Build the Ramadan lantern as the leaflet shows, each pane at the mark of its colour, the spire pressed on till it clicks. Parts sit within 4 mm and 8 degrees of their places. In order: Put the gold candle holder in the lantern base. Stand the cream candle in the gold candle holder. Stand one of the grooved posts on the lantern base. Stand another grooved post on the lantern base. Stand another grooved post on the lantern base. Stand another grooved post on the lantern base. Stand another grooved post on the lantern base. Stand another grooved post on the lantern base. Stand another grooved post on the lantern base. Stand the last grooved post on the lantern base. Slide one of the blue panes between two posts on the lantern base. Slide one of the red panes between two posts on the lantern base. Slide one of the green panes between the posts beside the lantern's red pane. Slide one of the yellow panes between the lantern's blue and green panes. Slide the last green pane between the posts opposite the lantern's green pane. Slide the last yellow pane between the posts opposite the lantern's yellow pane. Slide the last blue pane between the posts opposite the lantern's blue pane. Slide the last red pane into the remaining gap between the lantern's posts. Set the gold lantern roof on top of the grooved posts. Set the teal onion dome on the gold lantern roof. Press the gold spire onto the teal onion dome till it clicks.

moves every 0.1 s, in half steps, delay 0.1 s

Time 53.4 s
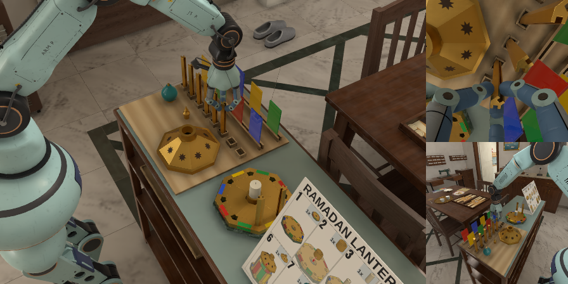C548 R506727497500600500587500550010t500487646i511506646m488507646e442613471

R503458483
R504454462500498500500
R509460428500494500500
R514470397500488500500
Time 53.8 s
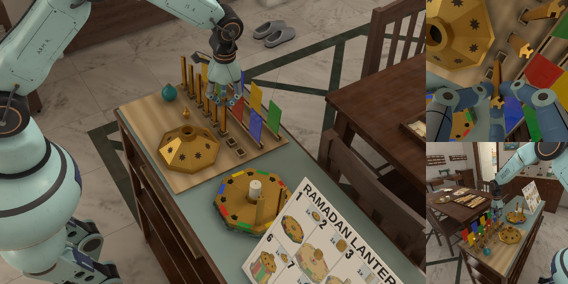C548 R507718491501600500586500551010t500487646i511506646m488507646e438607465

R516480380501484502500
R516486376499484503500i487495493
R517490373496482502500
R518494375492482506500
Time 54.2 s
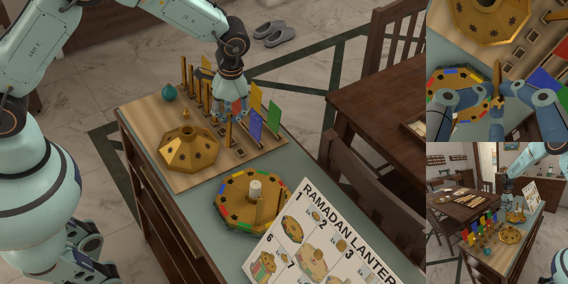C548 R510714468500600501581500559010t500487646i511506646m488507646e438605456

R518498375485482514500
R519504377479482520500
R517508391479484517500
R514512406484488512500
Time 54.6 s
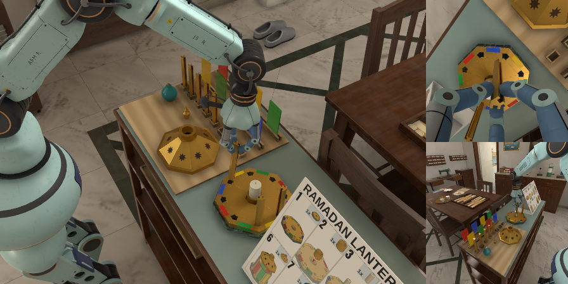C548 R514714437490599489570515570010t500487646i511506646m488506646e445611445

R511514428490492507500
R508516449
R505518470498498501500
R503520483m513495493
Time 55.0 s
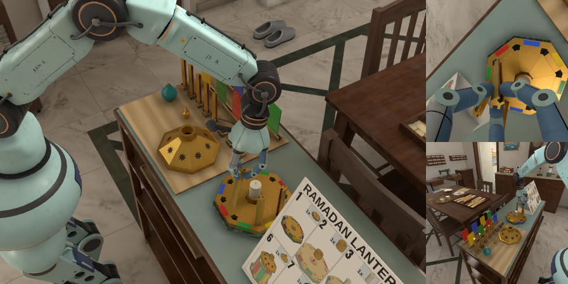C548 R516716424486598483565522572010t500487646i511506646m488506646e449614441

R502518495
R500514500
hold
hold
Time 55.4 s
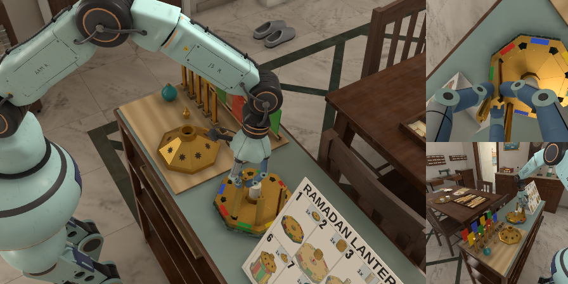C548 R516720421485597483565522573010t500488646i511506646m488507646e451616440

R500500500
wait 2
R498504501
R499508503499500498500
R499510503
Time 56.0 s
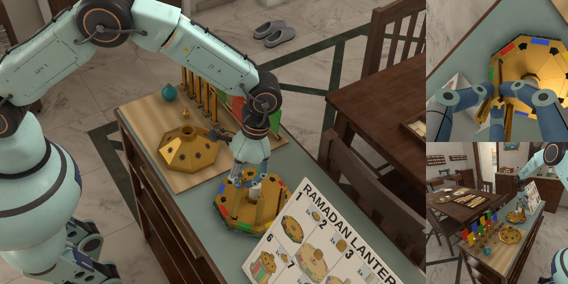C548 R516721421486597483565522573010t500488646i511506646m488507646e451616440

R498510501
R500508500
R504504503
R506502508
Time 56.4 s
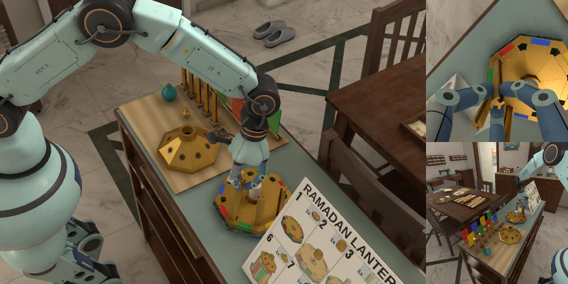C548 R516723422486598483565522573010t500488646i511506646m488507646e451617441

R502502504501500497500
R498500496504500496500
R493498490508500494500
R490500489510500493500
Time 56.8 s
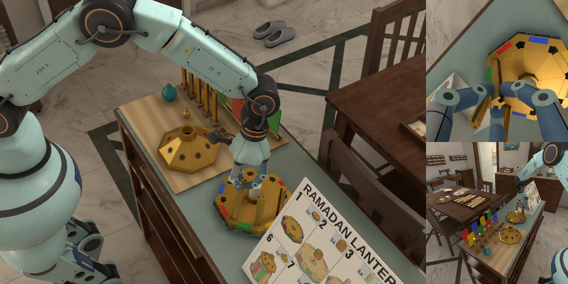C548 R517723422488598485565519573010t500488646i511506646m488507646e450616440

R491500491508500494500
R491500491507500492500
R491500491507500492500t500508496i487496493m513493493
R493500490508500494500
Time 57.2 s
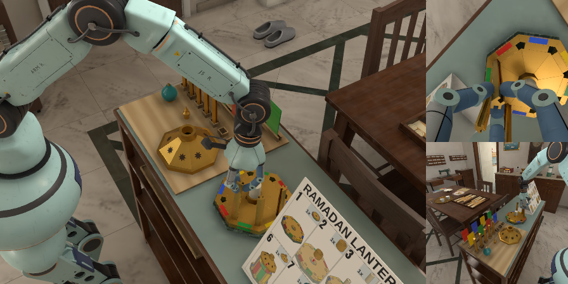C548 R515724420494599491566511574010t500488646i511506646m488507646e447612438

R494504492506500495500
R492506493506500495500
R492504493506500495500
R494504492506500495500
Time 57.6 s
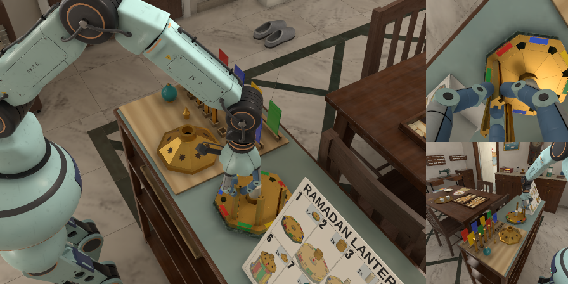C548 R513724419498600495567505575010t500488646i511507646m488507646e446611436

R494506492504500496500
R495506494503500496500
R496508497502500499500
R499506498
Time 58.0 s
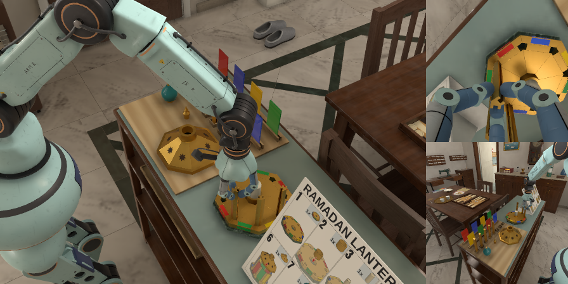C548 R512726417501600499567500575010t500488646i510507646m488507646e444610434

R500504500
hold
hold
hold
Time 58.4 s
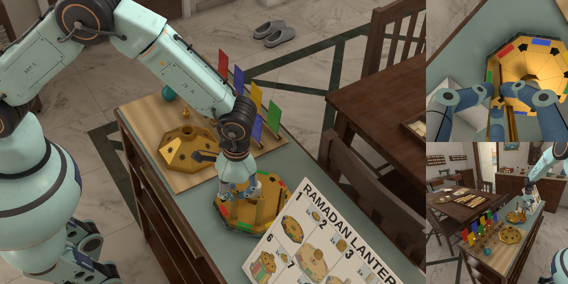C548 R512727417501600499567500575010t500488646i510507646m488507646e445611434

Rt500504498i493497497m507497497
Rt500501500i499500500m501500500
Rt500498500i502501500m498501500
Rt500496500i504502500m497502500
Rt500494499i506503499m495503499
Rt500494500
Rt500496500m498501500
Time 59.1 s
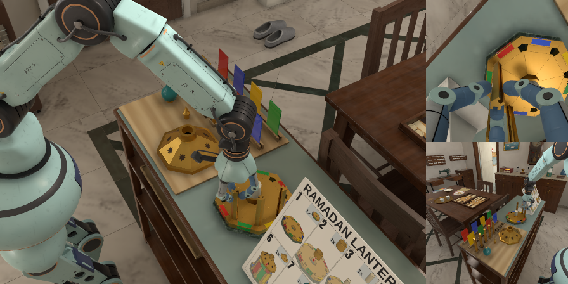C548 R512727417501600499567500575020t500483646i515509646m484509646e445611434

hold
hold
hold
R500484500
R498466501t500497500i503501500m497502500
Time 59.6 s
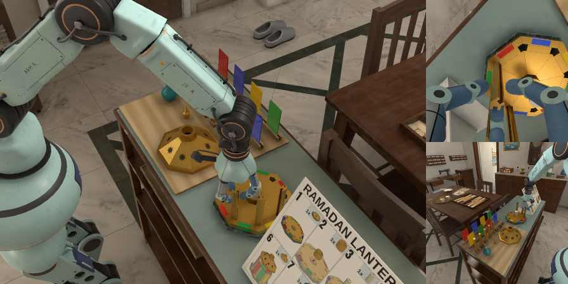C548 R512725417501600499567500575025t500480646i518511646m482510647e444610434

R498454510500498500500
R496450529500494500500
R494458559500480500500
R488470589501464502500
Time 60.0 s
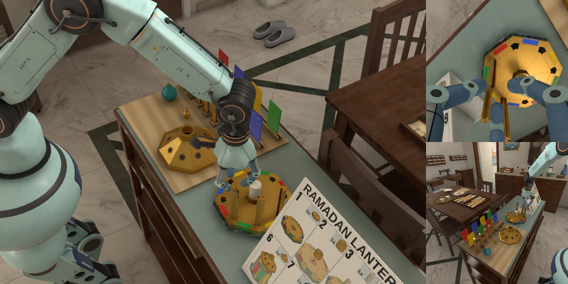C548 R511716421502600499564500577031t500477646i520512646m480512647e440606436

R487480600499450503500
R488486597501440502500
R487490596501436502500
R487492596501436502500
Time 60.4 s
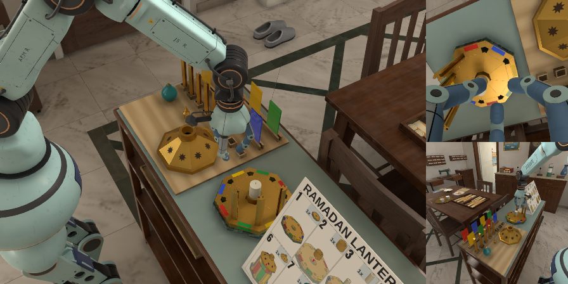C548 R509712443501600499529501596031t500477646i520512646m480512647e436602445

R488492597501434502500
R488494597501436502500
R487498596503436501500
R488498597503436501500
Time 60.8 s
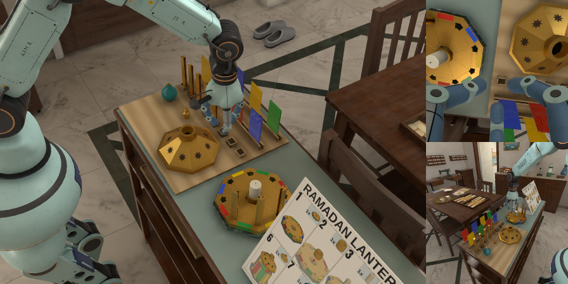C548 R506711464500600499480501598031t500477646i520512646m480512647e433601454

R488500597501436502500
R487502596500436500500
R487504596503436501500
R486506598503438501500
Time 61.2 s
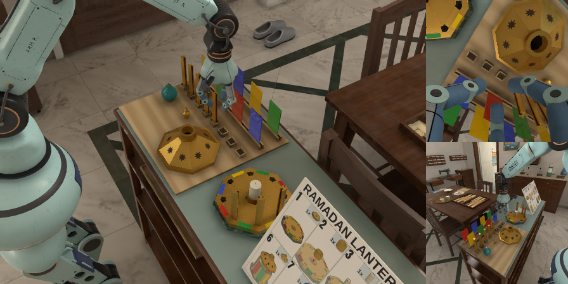C548 R503711488500600499431501573031t500477646i520512646m480512647e433603464

R489510590503452501500
R491514580502468499500
R493520557500482500500
R495522536500492500500
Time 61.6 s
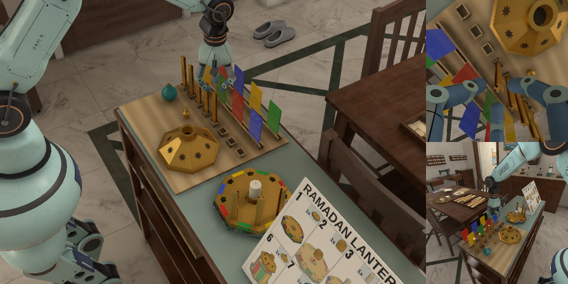C548 R500714505500600499414500552031t500477646i520512646m480512647e434606472

R497522517502496499500
R498522505
R500518500
R500512500
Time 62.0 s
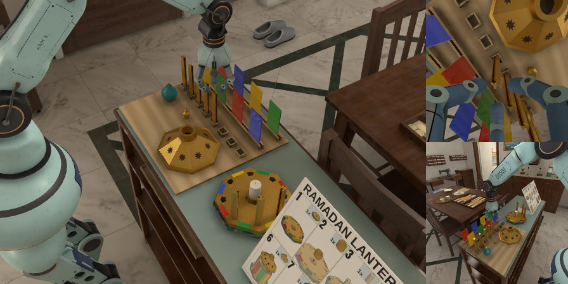C548 R500718507500600500413500550031t500477646i520512646m480512647e435608474

R500506500
hold
hold
R500520500
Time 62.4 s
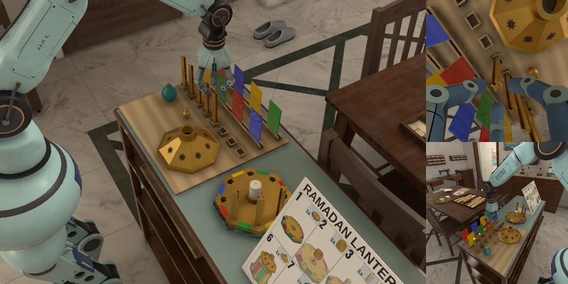C548 R500719508500600500413500550031t500477646i520512646m480512647e436608474

R498540501t500504500i497498500m504498500
R498542501t500502499i497498499m504498498
R500528500t500503500i497498500m503498500
R500514500i497499499m503498499
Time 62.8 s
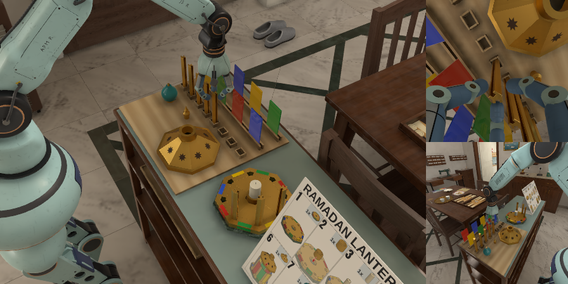C548 R500727508500600500413500550025t500479646i518510646m483510646e439612475

Rt500505498i494496497m507496497
R500500500t500501500i499500500m501499500
Rt500503499i496497499m504497499
Rt500501502i500500503m500500503
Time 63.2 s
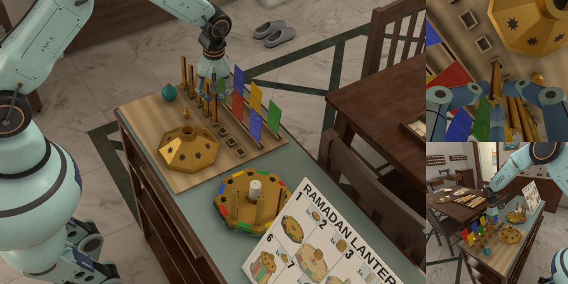C548 R500728508500600500413500550018t500482645i515508645m486508645e439612476

Rm501499502
Rt500502501i499499501m502499501
Rt500505500i496498500m504498500
Rt500505500i495497500m505497500
Rt500501500m501500500
